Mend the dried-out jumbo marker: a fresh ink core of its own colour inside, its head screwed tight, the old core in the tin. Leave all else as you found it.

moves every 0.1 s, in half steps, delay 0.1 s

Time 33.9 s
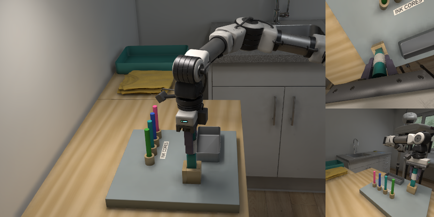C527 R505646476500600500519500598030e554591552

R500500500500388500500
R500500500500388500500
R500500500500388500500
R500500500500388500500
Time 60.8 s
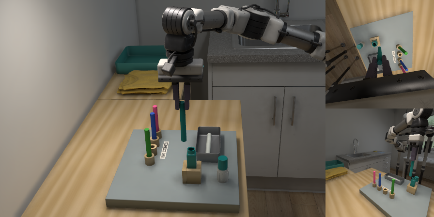C527 R502617480499600500401499513014e557581548

R515506482
R504502495
R500500500
hold
R500502500
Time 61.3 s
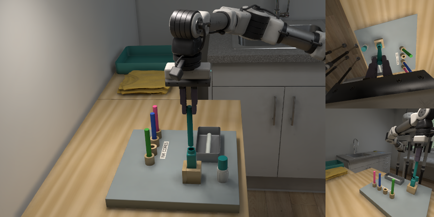C527 R505618476499600500401499513014e556582547

R500508500
R502514501
R502520501
R501524498
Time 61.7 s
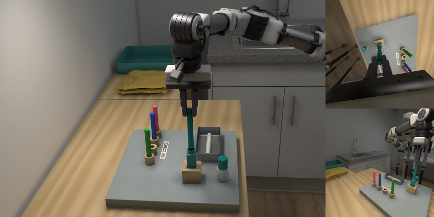C527 R505620476499600500401499513014e556582548

R501536498
R500548500
R499560502
R498564499
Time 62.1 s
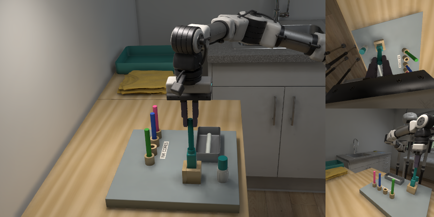C527 R505629476499600500401499513014e555586550

R500562500
R500556500
R500542500
R500528500
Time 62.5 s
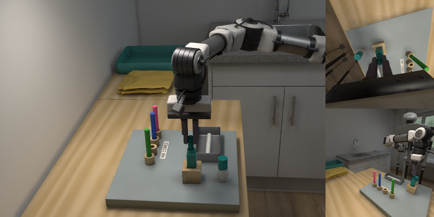C527 R505641476499600500401499514014e554592552

hold
R500504500
hold
hold
R500500500500500500531
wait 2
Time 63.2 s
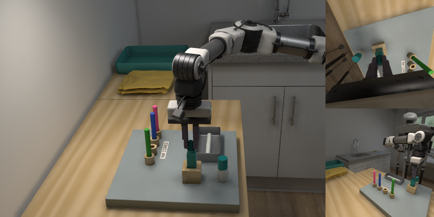C527 R505644476499600500401499513014e553594552

hold
hold
hold
hold
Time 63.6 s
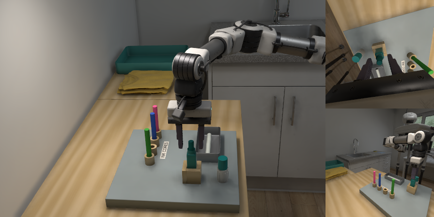C527 R505644476499600500401499513045e553594552

hold
hold
hold
R500484500500488500500
R501468498500474500500
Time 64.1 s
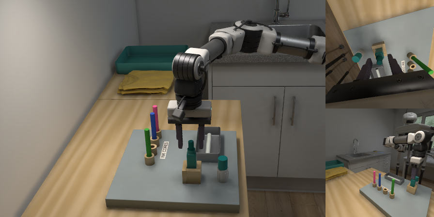C527 R505644476499600500401499513045e553594552

R507456499500460500500
R519456498500448500510
R540470494500440500500
R564492490500434500500e503506523
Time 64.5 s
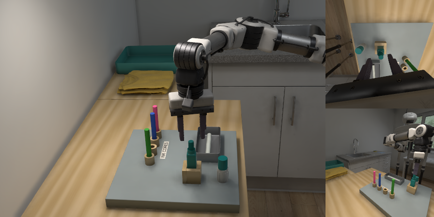C527 R506636476499600500401499485045e554590552

R577512489501426498500
R577528489501418498500
R557546491500422500500
R533556495500432500500
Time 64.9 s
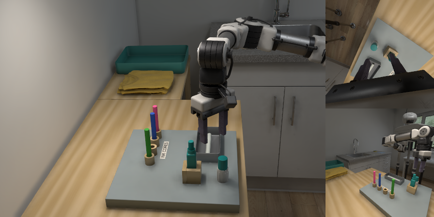C527 R522637474499600500424499435055e555593557

R514550498501450498500
R503536499499468497500
R500518500499484497500
R499506502
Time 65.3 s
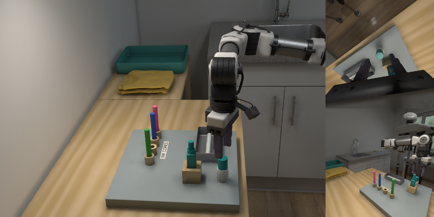C527 R526648473499600500455500411055e554599559

hold
R500500500
R500502500500500500493
R500514500
R500528500
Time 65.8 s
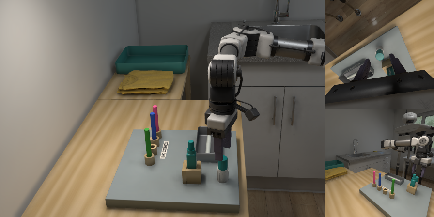C527 R526648473500600500457500410055e554600559

R500546500
R500558500
R502564501
R500562500
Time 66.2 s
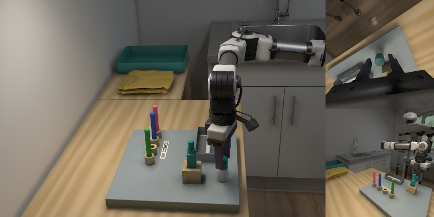C527 R526658473500600500457500410048e553604559

R500548500
R501532498
R500516500
R500506500
